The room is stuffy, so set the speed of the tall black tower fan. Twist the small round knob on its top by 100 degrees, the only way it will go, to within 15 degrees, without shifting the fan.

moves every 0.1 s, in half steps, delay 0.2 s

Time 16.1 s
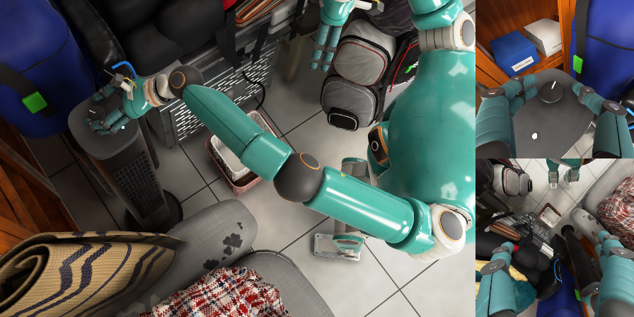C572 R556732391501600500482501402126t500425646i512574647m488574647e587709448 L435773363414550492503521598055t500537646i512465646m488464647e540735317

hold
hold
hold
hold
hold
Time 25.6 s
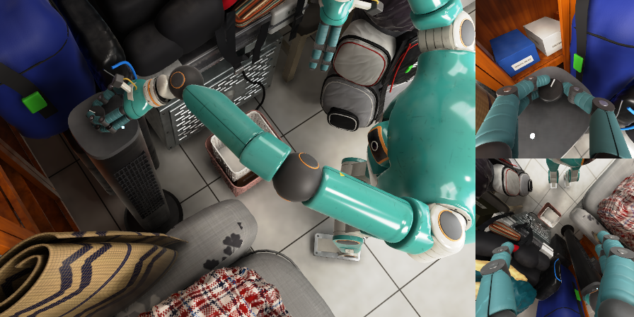C572 R555732391501600500482500402126t500425646i512574647m488574647e587709448 L435774363414550492503521598022t500518645i512485645m488475647e540736317

L501494497500518500500t500488496i500504499m500513497
L501494497500524500500t500491497i500502499m500510498
L503494497500526500500t500490497m500511498
L501494497501526502500t500489496i500503499m500512497
L501494497501528502500t500488495i500504498
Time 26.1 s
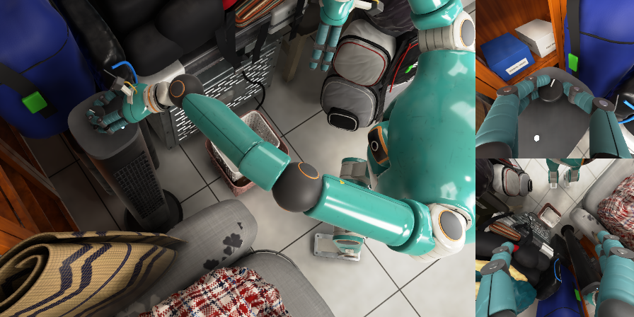C572 R556732391501600500482500402126t500425646i512574647m488574647e587709448 L435775363413550502515522596022t500519645i512485645m488475647e539734310

L501494497500528500500m500513496
L500494496500528500500
L500494496500528500500m500512497
L500494496500528500500t500487495m500513497
L500494496500526500500
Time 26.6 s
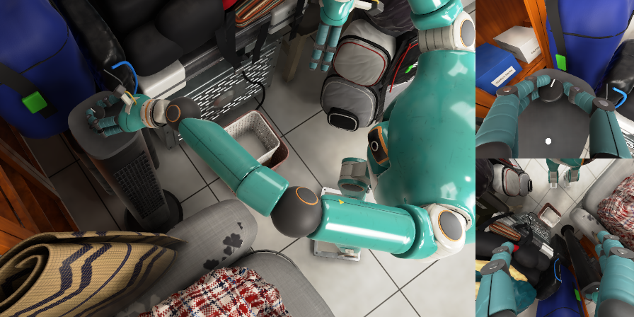C572 R556732391501600500482500402126t500425646i512574647m488574647e587709448 L436775363417550524538521590022t500519645i512485645m488475647e538732298

L500494496501526502500
L500494496501528502500
L500494496500528500500
L500492494500528500500
L500492494501526502500
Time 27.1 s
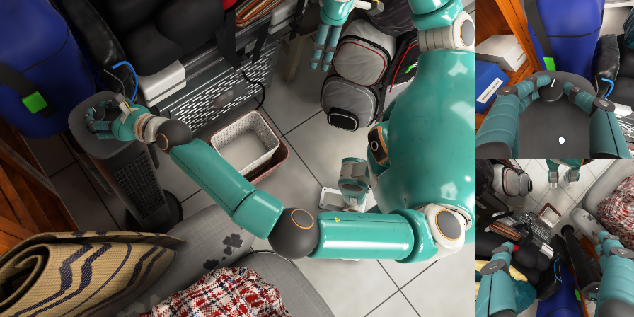C572 R556732391501600500482500402126t500425646i512574647m488574647e587709448 L436775363425550543559521578022t500519645i512485645m488475647e537736290

L500492494501526502500
L499492492500528500500
L499492492501528502500
L500492494501522502500
L500492496503516501500
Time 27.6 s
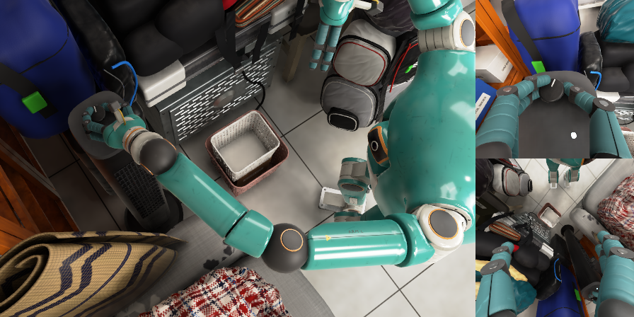C572 R555732391501600500482500402126t500425646i512574647m488574647e587709448 L436775362440551562578521559022t500520645i512486645m488476647e534750285

L501492497502510499500
L501492497
hold
hold
hold
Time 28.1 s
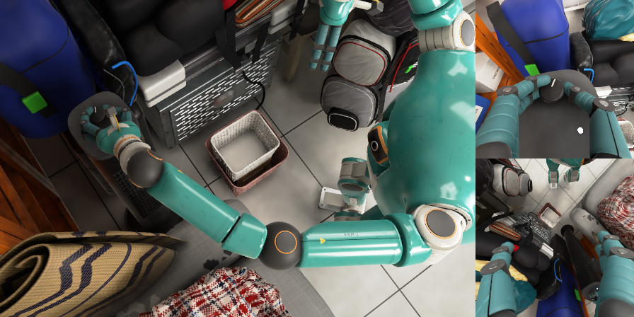C572 R555732391501600500482500402126t500425646i512574647m488574647e587709448 L436775362447551568584521551022t500520645i512485645m488476647e533752287

hold
hold
hold
hold
L502498499
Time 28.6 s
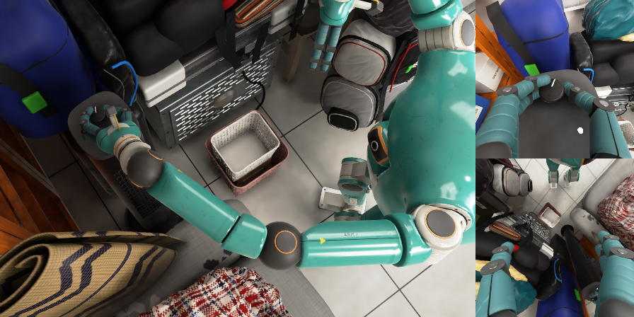C572 R555732391501600500482500402126t500425646i512574647m488574647e587709448 L436775362447550568584521551022t500520645i512485645m488476647e533752287

hold
hold
hold
Lm500511497
L500496496t500495498i500497501m500505499
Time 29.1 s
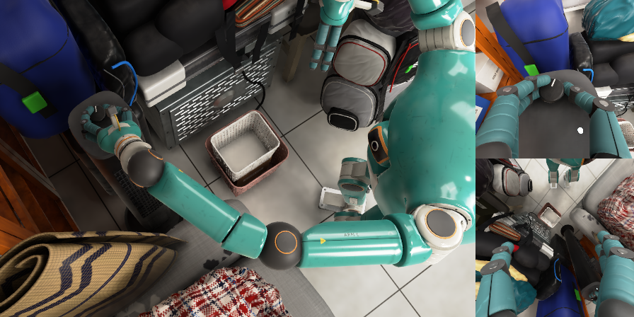C572 R556732391501600500482500402126t500425646i512574647m488574647e587709448 L436775362446550568584521551022t500520645i512485645m488476647e533753287

L500492496t500513501i500481503m500490501
Lt500526501i500472503m500478500
Lt500528500i500470501m500473499
Lt500523498i500478499
Lt500511499m500490499
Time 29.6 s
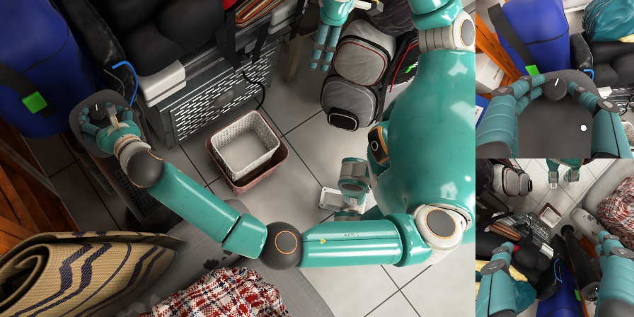C572 R555732391501600500482500402126t500425646i512574647m488574647e587709448 L436773362446550568583521551045t500532646i512471648m488468648e533752287

Lm500497500
hold
hold
Lt500502500
hold
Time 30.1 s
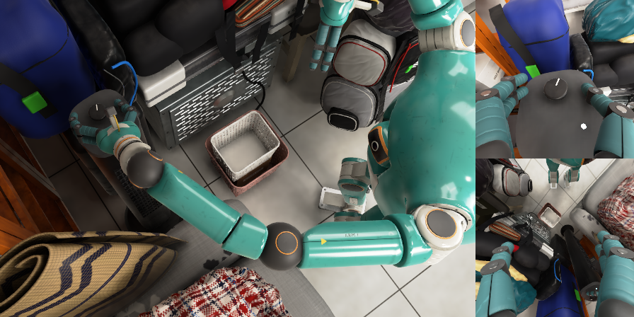C572 R556732391501600500482501402126t500425646i512574647m488574647e587709448 L436773362446550568584521551084t500551646i512450647m488449647e533752287

L501502502
Lt500503500
hold
L501500502
L501498502
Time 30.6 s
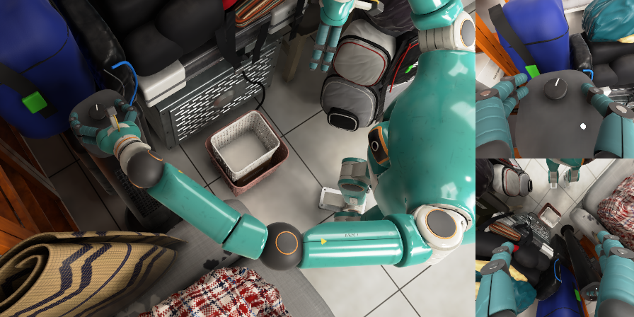C572 R556732391501600500482501402126t500425646i512574647m488574647e587709448 L436773362446550568584520551084t500551646i512450647m488449647e533752287

L503492501
L504482498
L511466495t500499500
L519454492
L530442488
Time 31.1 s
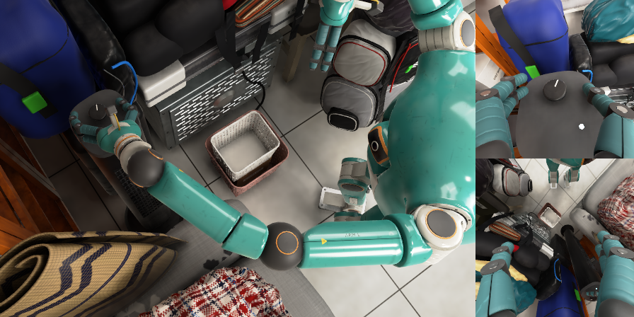C572 R556732391501600500482501402126t500425646i512574647m488574647e587709448 L437772362447550568584520551087t500553646i512450647m488449647e533751286

L543432483
L554432478
L559438476
L561444475
L565448474
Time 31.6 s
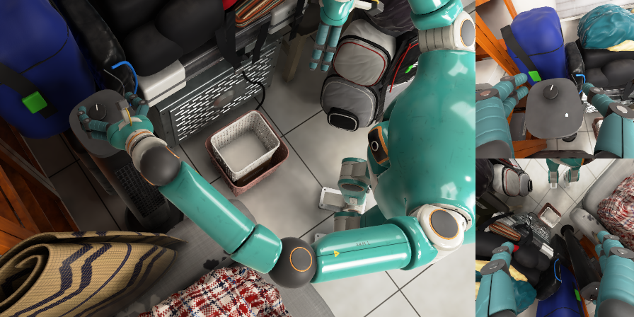C572 R556732391501600500482500402126t500425646i512574647m488574647e587709448 L446756358446550568583521551086t500552646i512450647m488449647e538741276

L556458479
L543470485
L524484490e515484483
hold
hold
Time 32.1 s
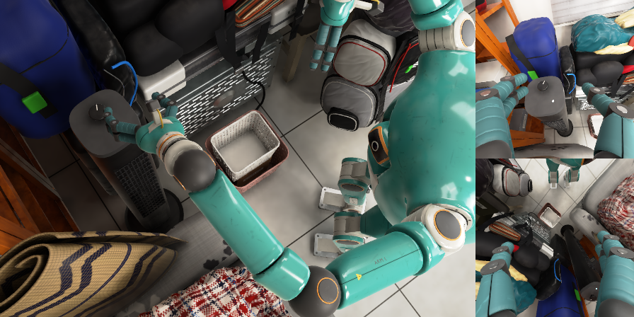C572 R556732391501600500482500402126t500425646i512574647m488574647e587709448 L462743352446550568583521551086t500552646i512450647m488449647e546732262

hold
hold
hold
hold
hold
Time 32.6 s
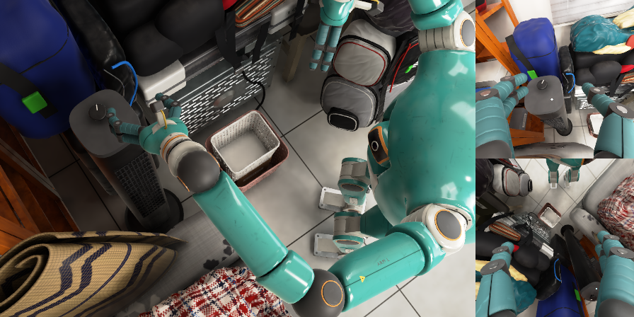C572 R556732391501600500482501402126t500425646i512574647m488574647e587709448 L462743352446550568584520551086t500552646i512450647m488449647e546732263

hold
hold
hold
hold
hold
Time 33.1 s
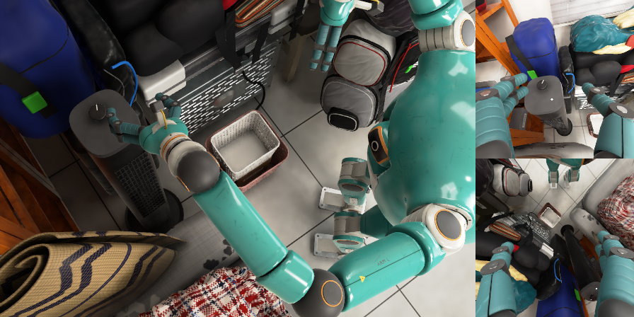C572 R556732391501600500482501402126t500425646i512574647m488574647e587709448 L462743352446550568584520551086t500552646i512450647m488449647e546732263

hold
hold
hold
hold
hold
